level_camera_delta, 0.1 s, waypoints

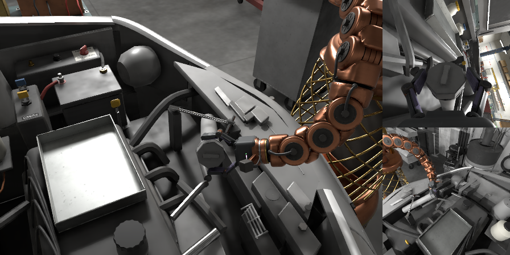R 41 653 600, -94 29 20, -18 -88 43, 86. Camera 873, 0 68 73, 100 0 0

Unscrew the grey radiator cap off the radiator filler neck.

R500501500500500499476
